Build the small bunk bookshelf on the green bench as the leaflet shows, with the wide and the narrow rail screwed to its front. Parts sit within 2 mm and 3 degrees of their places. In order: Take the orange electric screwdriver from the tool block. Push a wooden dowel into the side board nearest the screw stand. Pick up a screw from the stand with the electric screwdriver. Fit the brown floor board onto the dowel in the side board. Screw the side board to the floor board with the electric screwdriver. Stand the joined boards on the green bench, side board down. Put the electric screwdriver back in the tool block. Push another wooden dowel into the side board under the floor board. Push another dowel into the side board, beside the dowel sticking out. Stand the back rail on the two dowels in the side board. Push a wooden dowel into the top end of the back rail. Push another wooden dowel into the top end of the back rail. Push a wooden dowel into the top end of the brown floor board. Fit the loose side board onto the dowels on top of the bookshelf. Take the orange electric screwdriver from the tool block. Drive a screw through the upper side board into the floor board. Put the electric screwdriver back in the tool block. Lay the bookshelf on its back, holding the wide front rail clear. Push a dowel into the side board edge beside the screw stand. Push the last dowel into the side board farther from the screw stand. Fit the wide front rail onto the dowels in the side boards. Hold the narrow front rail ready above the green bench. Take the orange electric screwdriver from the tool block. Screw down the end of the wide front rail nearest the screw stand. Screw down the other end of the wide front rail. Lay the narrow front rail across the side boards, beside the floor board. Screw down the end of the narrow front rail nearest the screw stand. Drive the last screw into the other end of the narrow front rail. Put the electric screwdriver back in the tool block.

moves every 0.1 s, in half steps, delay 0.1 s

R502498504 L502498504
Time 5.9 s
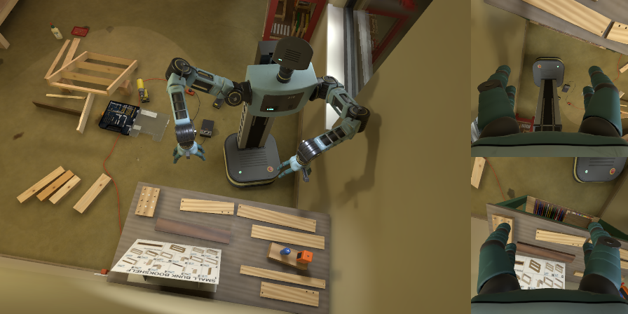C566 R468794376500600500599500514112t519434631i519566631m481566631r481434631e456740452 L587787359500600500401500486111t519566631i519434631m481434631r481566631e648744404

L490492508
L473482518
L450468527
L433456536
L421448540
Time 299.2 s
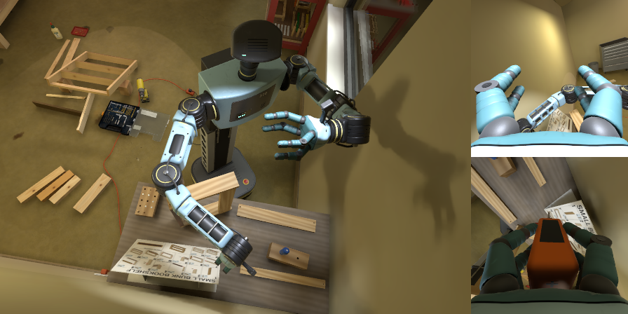C566 R505763267498600500430498429034t518477630i519527631m481525631r481475631e451714324 L526647326401493488486537592084t519550631i519449631m481449631r481550631e600703384

B486473433
B486474433
B487476438
B490481448
B493486463
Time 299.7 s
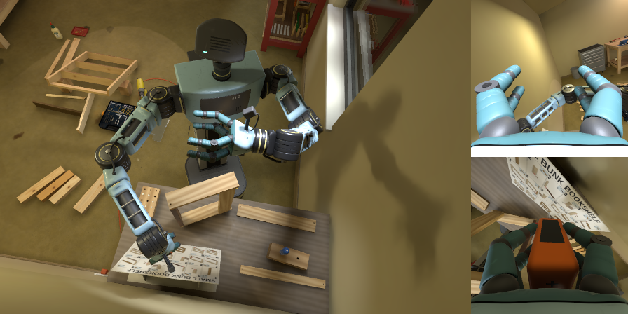C566 R448763274499600500415499447034t518477630i519527631m481525631r481475631e413714342 L481647328401494511508537593084t519550631i519449631m481449631r481550631e572703366

B496493481
B499496490
B500492483
B499485466
B497478449
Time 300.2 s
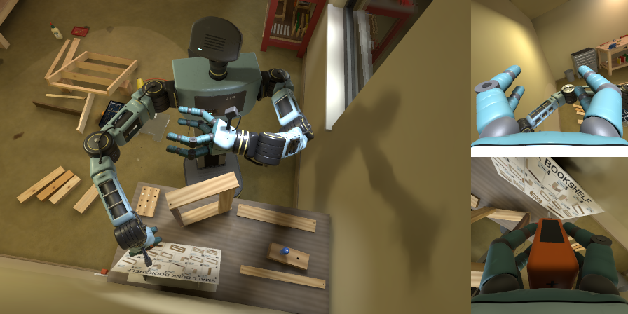C566 R434762279498600500411498454034t518477630i519527631m481525631r481475631e401714349 L473647329402493519515537592084t519550631i519449631m481449631r481550631e561703360

B497472438
B496469433
B496470433
B497473438
Rt500538478m501445452r501555452 B498477448
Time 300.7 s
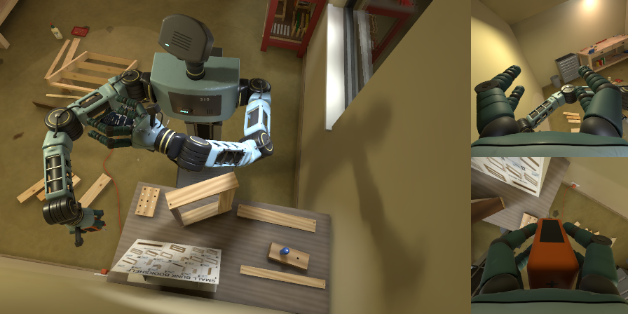C566 R376763300499600501402500478034t518477630i519527631m481525631r481475631e368714374 L425647340410494543538537585084t519550631i519449631m481449631r481550631e526703346

B498484463
B499492481
hold
hold
hold
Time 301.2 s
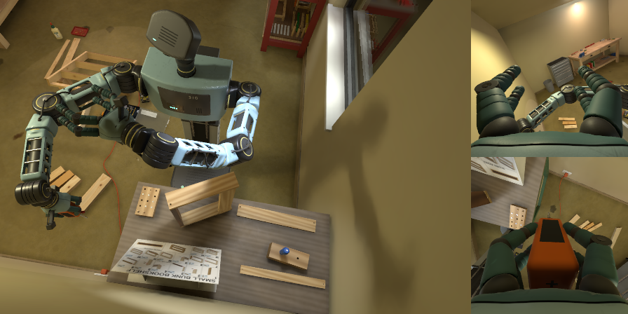C566 R368762306499600501401499483034t519477630i519527631m481525631r481475631e360714382 L419647342412493548542537583084t519550631i519449631m481449631r481550631e516703344

hold
hold
hold
hold
hold
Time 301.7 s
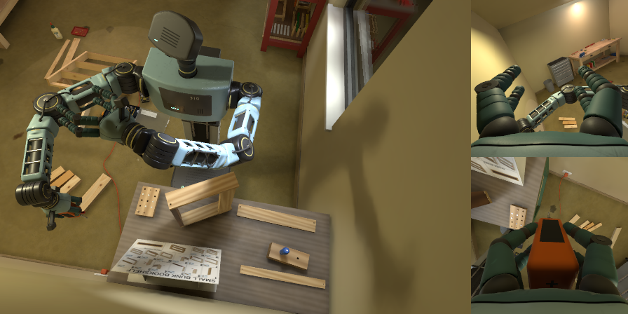C566 R367763306499600501401499483034t519477630i519527631m481525631r481475631e360714382 L418647342412494548542537583084t519550631i519449631m481449631r481550631e516703344

hold
hold
hold
hold
R518512518500504500500
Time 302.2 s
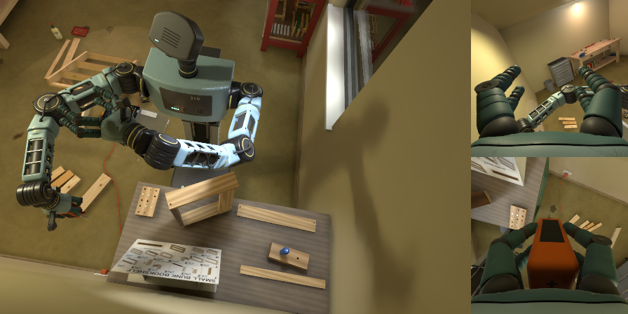C566 R368763306499600501401499483034t519477630i519527631m481525631r481475631e360714382 L419647342412493548542537583084t519550631i519449631m481449631r481550631e516703344

R538528534500506500500
R560546553500510500500
R571556564500514500500
R577564572500516500500
R578566574499516498500
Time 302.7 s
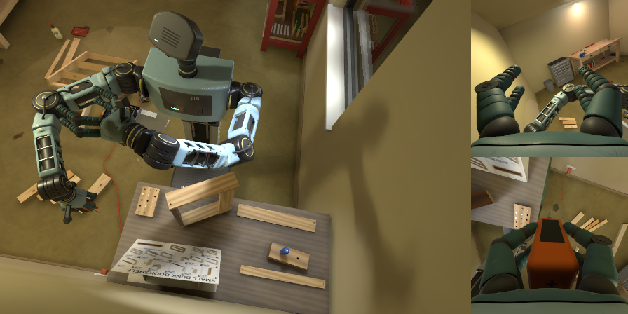C566 R379773315498600500400498490034t519477630i519527631m481525631r481475631e355718388 L419647342412493548542537583084t519550631i519449631m481449631r481550631e516703344

R579568574499516498500
R579568574499516498500
R581568573501516497500
R579568574501516497500
R581568573502516499500
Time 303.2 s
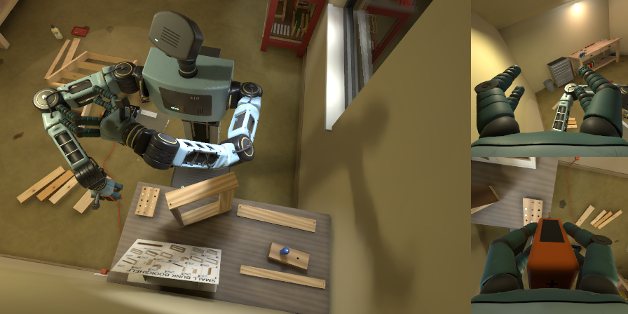C566 R396788331499600500400499502034t519477630i519527631m481525631r481475631e352723393 L419647342412493548542537583084t519550631i519449631m481449631r481550631e516703344

R579568574500516500500
R579568572499516498500t499538479i501444449m501446452r501555452e508520488
R575570569499514498500i501444450m501446452r501555452
R559568554501510497500i501444450m501446452r501555452
R539564538502506499500i501444450m501446452r501555452
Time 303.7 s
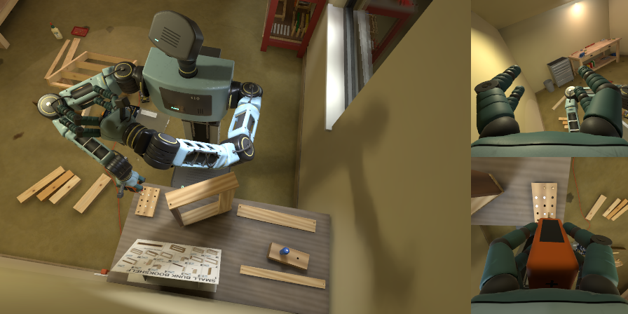C566 R412804345500600500401500513034t519477630i519527631m481524631r481475631e354728390 L419647342412493548542537583084t519550631i519449631m481449631r481550631e516703344

R521542520i501444450m501446452r501555452
R510520509500502500500i501444450m501446452r501555452
Ri501444450m501446452r501555452
Ri501444450m501446452r501555452
Ri501444450m501446452r501555452
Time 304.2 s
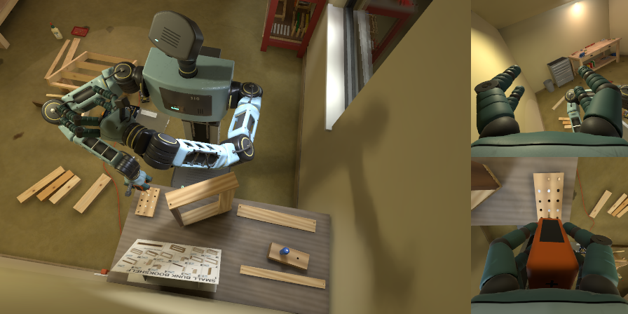C566 R414810347500600500401500515034t519477630i519527631m481524631r481475631e355731389 L419647342412493548542537583084t519550631i519449631m481449631r481550631e516703344

Ri501444450m501446452r501555452
Ri501444450m501446452r501555452
Ri501444450m501446452r501555452
R500496500i501444450m501446452r501555452
Ri501444450m501446452r501555452
R500496500t499538480i501444450m501446452r501555452
Ri501444450m501446452r501555452
Ri501444450m501446452r501555452
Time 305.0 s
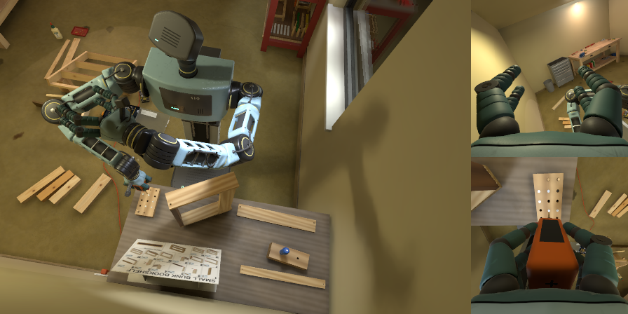C566 R414810347500600500401500515034t519477630i519527631m481524631r481475631e355731389 L419647342412493548542537583084t519550631i519449631m481449631r481550631e516703344

Ri501444450m501446452r501555452
Ri501444450m501446452r501555452
R503504503i501444450m502446453r501555452
R503514503i501444450m502446453r502555452
R504524505i501444450m502446453r502555452
R504528505i501444450m502446453r502555452
R504528505i501444450m502446452r502555452
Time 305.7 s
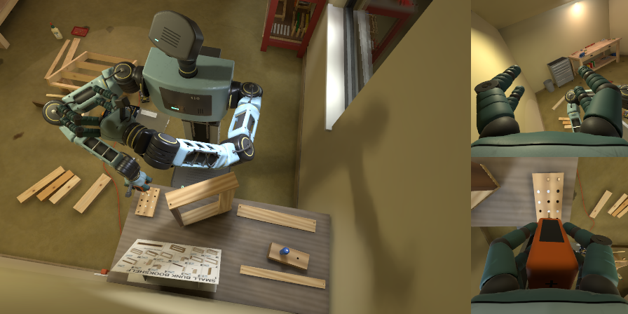C566 R414813347500600500401500515034t519477630i519527631m481524631r481475631e356732389 L419647342412493548542537583084t519550631i519449631m481449631r481550631e516703344

R503528503i502444450m502446452r502555452
R502522504i502444450m502446452r502555452
R503512503i502444450m502446453r502555452
Ri502444450m502446453r502555452
R501506502i502444450m502446453r502555452
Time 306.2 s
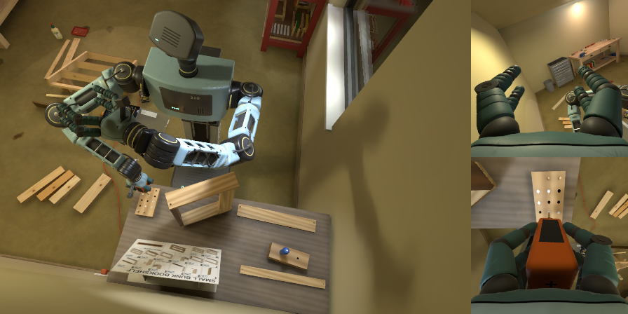C566 R414817347500600500401500515034t519477630i519527631m481524631r481475631e356734388 L419647343412493548542537583084t519550631i519449631m481449631r481550631e516703344

Ri502444450m502446453r502555452
Ri502444450m502446453r502555452
Ri502444450m502446453r502555452
Ri502444450m502446453r502555452
R502500504i502444450m502446453r502555452
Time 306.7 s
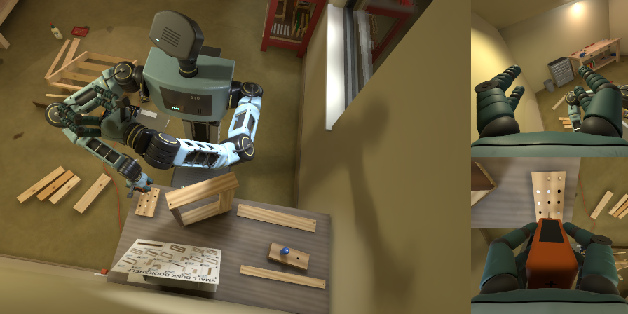C566 R414817347500600500401500515034t519477630i519527631m481524631r481475631e356734388 L419647342412493548542537583084t519550631i519449631m481449631r481550631e515703344

R502492504i502444450m502446453r502555452
R501478502i502444450m502446453r502555452
R501464502i502444450m502446453r502555452
R503446501i502444450m502446453r502555452
R503434503i502444450m502446453r502555452
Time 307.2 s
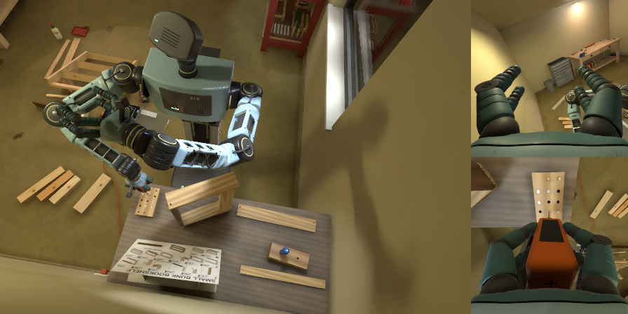C566 R414812347500600500401500515034t519477630i519527631m481524631r481475631e355732389 L419647342412493548542537583084t519550631i519449631m481449631r481550631e515703344

R503420503i502444449m502446452r502555451
R503414503i502444449m502446452r502555451
R503432503i502444449m502446452r502555451
Ri502444449m502446452r502555451
Ri502444449m502446452r502555451
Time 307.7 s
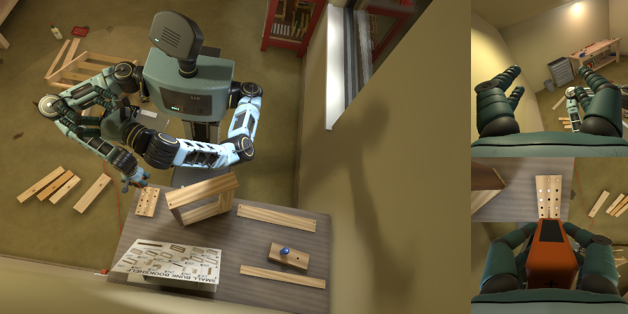C566 R414798347500600500401500515034t519476630i519527631m481524631r481475631e353727391 L419647342412493548542537583084t519550631i519449631m481449631r481550631e516703344

R503494501i502444449m502446452r502555451
Ri502444449m502446452r502555451
Ri502444449m502446452r502555451
Ri502444449m502446452r502555451e500484496
Ri502444449m502446452r502555451e506462487
Ri502444449m502446452r502555451e510436481 Le498502501
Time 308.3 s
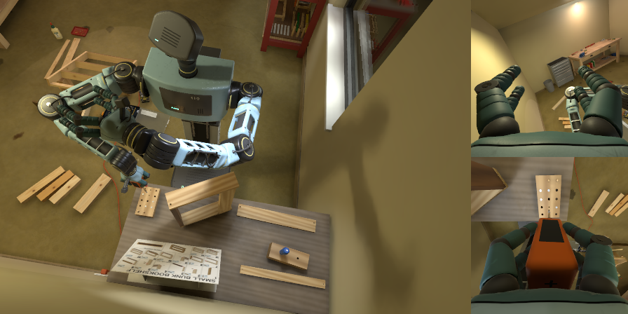C566 R414798347500600500401500515034t519476630i519527631m481524631r481475631e354725390 L419647342412493548542537583084t519550631i519449631m481449631r481550631e516703344

Ri502444449m502446452r502555451e515420479
Ri502444449m502446452r502555451e524412475
Ri502444449m502446452r502555451e530408477
Ri502444449m502446452r502555451e541404475
Ri502444449m502446452r502555451e552402474
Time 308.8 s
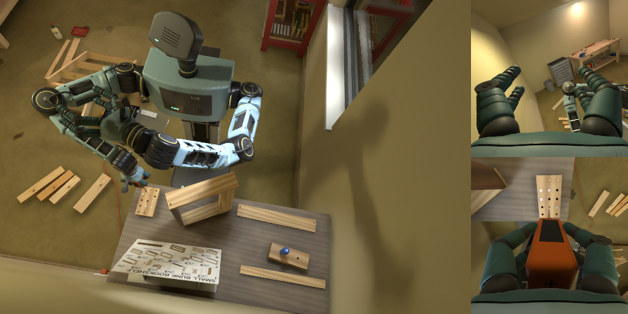C566 R414798347500600500401500515034t519476630i519527631m481524631r481475631e359706385 L419647342412493548542537583084t519550631i519449631m481449631r481550631e515703344

Ri502444449m502446452r502555451e561404475
Ri502444449m502446452r502555451e551430482
Ri502444449m502446452r502555451
Ri502444449m502446452r502555451
Ri502444449m502446452r502555451
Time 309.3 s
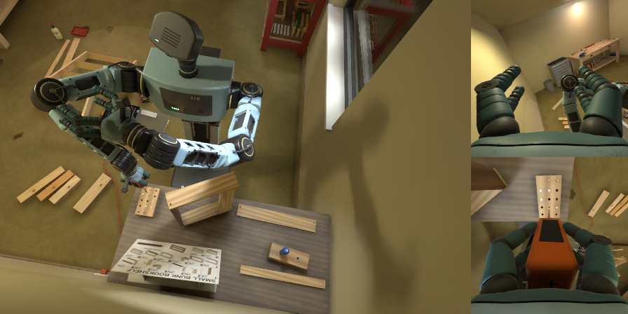C566 R414798347500600500401500515034t519476630i519527631m481524631r481475631e367693382 L419647342412493548542537583084t519550631i519449631m481449631r481550631e515703344

Ri502444449m502446452r502555451
Ri502444449m502446452r502555451
Ri502444449m502446452r502555451
Ri502444449m502446452r502555451 L514506503494498502500t500496500i500507501m500507501r500492501
Ri502444449m502446452r502555451 L528518504487494505500t500482500i500528499m500529499r500471499
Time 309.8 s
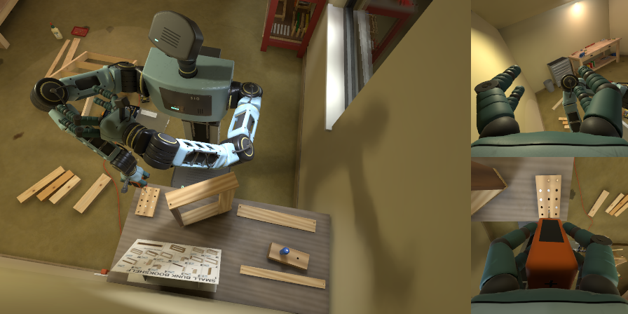C566 R414798347500600500401500515034t519476630i519527631m481524631r481475631e367693382 L419647342412494548542537583084t519550631i519450631m481450631r481550631e516704344

R499486503500494500500i502444449m502446452r502555451 L543534504475490508500t500493500i500512500m500513500r500487500
R490464502500484500500i502444449m502446452r502555451e466512529 L558548505465488510500t500504499i500494499m500494499r500507499
R481438501500472500500i502444449m502446452r502555451e447522550 L567556505459486510500
R476416499500464500500i502444449m502446452r502555451e440528559 L569558506457486511500
R476402495498458501500i502444449m502446452r502555451e449530555 L568560507456488509500t500502500
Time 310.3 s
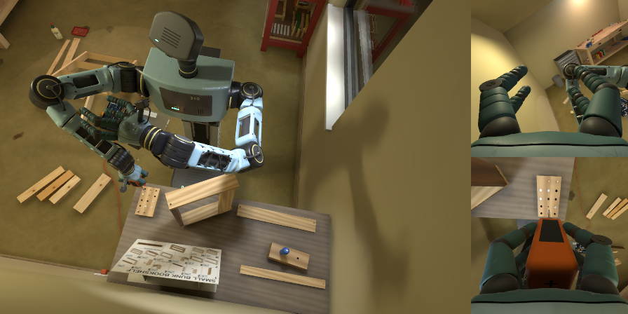C566 R411789347500600500400500502034t519476630i519527631m481524631r481475631e360696389 L430657342408497540531559575077t519547631i519454631m481454631r481546631e530713340

R482392488498454501500i502444449m502446452r502555451e460530544 L568560507456488509500
R493390483500452500500i502444449m502446452r502555451e478520526 L569560504455488507500
R504388477501452502500i502444449m502446452r502555451 L571560504455488507500m500499500
R515386472501452502500i502444449m502446452r502555451 L571560504455488505500
R527384470501452502500i502444449m502446452r502555451 L571560504455490505500
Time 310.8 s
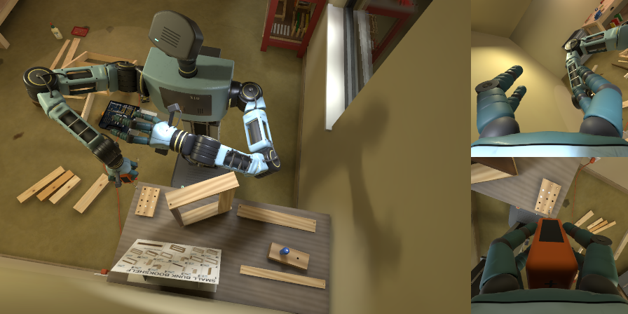C566 R409769343500600499404500471034t519476630i519527631m481524631r481475631e355698395 L443669342405502531520580556079t519548631i519453631m481453631r481548631e546725342

R536386466500452500500i502444449m502446452r502555451 L569560504454490504500e567542527
R544386465500452500500i502444449m502446452r502555451 L568560507454490504500e569542532
R551388460498452501500i502444449m502446452r502555451 L568560507453490502500e569538537
R559390459498452501500i502444449m502446452r502555451 L567560505453492502500
R567394458498452501500i502444449m502446452r502555451e573450455 L567560505452492500500
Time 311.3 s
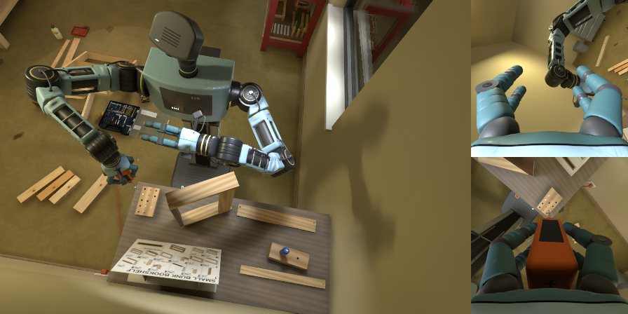C566 R417744335500600499421499439034t519476630i519527631m481524631r481475631e364689389 L457682343403508521514595528079t519548631i519453631m481452631r481548631e561734349

R573398455498452501500i502444449m502446452r502555451e581450454 L567560505454492499500
R579400455498454501500i502444449m502446452r502555451e589454453 L567560505454492497500
R585404455498454501500i502444449m503446452r502555451e596466450 L567560505454494497500
R590410455498454501500i502444449m503446452r502555451e607474450 L565560506454494497500
R593416453498452501500t498538479i502444449m503446452r502555451e616482451 L563560507453494495500
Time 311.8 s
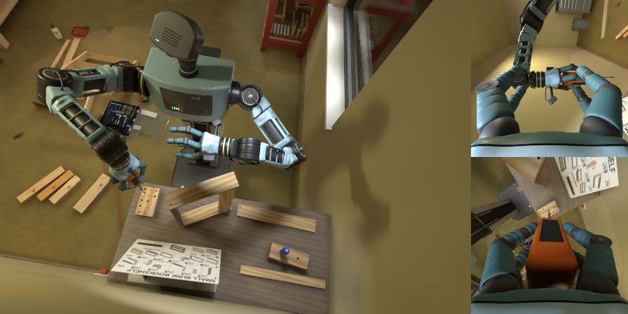C566 R433723324499600499447499415034t519476630i519527631m481524631r481475631e383680378 L471695343402514511513599494079t519548631i519453631m481452631r481548631e575743362

R597422452498452501500i502444449m503446452r502555451e628488454 L562560505453494495500
R600428453498454501500i502444449m503446452r502555451e641498460 L562560505454494493500
R592450461498458501500i502444449m503446452r502555451e634508469 L563560507454494493500
R573482473498468501500t500538480i502444449m503446452r502555451e604514479 L563560507454496493500
R545504484498480501500i502444449m503446452r502555451 L563560507453496491500
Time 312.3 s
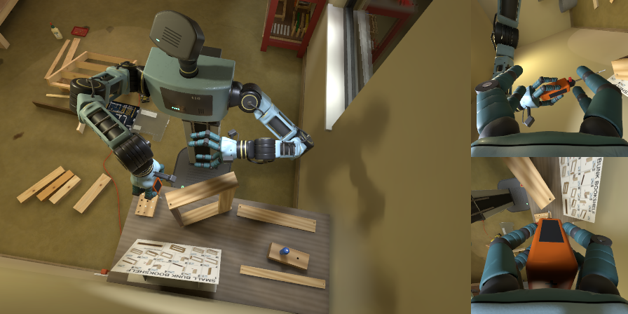C566 R454708314499600499478499402034t518476630i519526631m481524631r481475631e410679370 L486709343402519500517591461079t519548631i519453631m481452631r481548631e584750380

R519508494497490499500i502444449m503446452r502555451 L561560506455496490500
Ri502444449m503446453r502555451 L558560505454496488500
R494498502i502444449m503446453r502555451 L560560504456496488500
Ri502444449m503446453r502555451 L562560505455496486500
Ri502444449m503446453r502555451 L564560504455498486500
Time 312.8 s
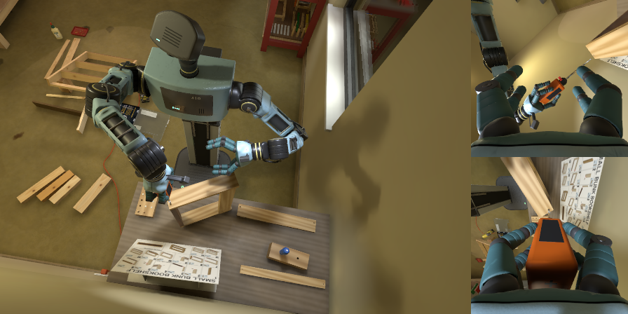C566 R458710312500600498485498401034t519476630i519527631m481524631r481475631e413680370 L499722343403524490524571434079t519548631i519453631m481452631r481548631e580765395

R500498504i502444449m503446453r502555451 L564560504455498486500
Ri502444449m503446453r502555451 L564560504455498486500
Ri502444449m503446453r502555451 L562560505456498483500
Ri502444448m503446452r502555450 L561560506456498483500
Ri502444448m503446452r502555450 L561560506458500482500
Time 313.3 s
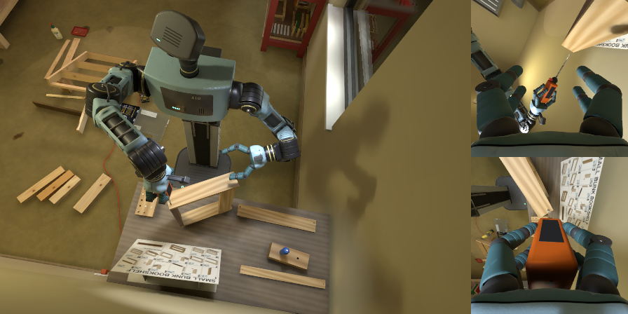C566 R459710312499600498485498401034t519476630i519527631m481524631r481475631e413680370 L514735343406529479532542415079t519548631i519453631m481452631r481548631e571775408

Ri502444449m503446453r502555451 L562560505458500481500
Ri502444449m503446453r502555451 L562562503458500481500
Ri502444448m503446452r502555450 L556564501458500481500
Ri502444448m503446452r502555450 L530558494465500482500
Ri502444448m503446452r503555450 L488550486478500487500
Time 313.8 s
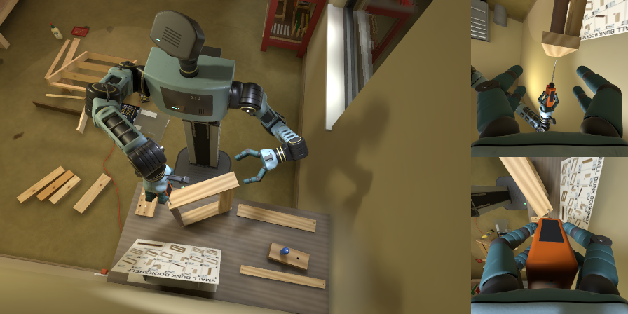C566 R458710312499600498485498401034t519476630i519526631m481524631r481475631e413681370 L527749343411533470535508407079t519548631i519453631m481452631r481548631e562780418

Ri502444448m503446452r503555450 L464534485
Ri502444448m503446452r503555450 L468518489497500497500
Ri502444448m503446452r503555450
Rt498538479i502444448m503446452r503555450
Ri502444448m503446452r503555450
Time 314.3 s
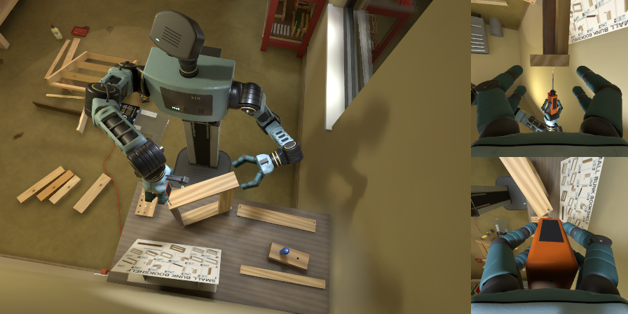C566 R458710312500600498485498401034t519476630i519526631m481524631r481475631e413681370 L523755340412534467535500406079t519548631i519453631m481452631r481548631e560782419

Ri502444449m503446453r503554451
Ri502444449m503446453r503555451
Rt500538480i502444449m503446453r503555451
R493498505i502444449m503446453r502555451 L494498502
R491498506i502444449m503446453r502555451 L493498503
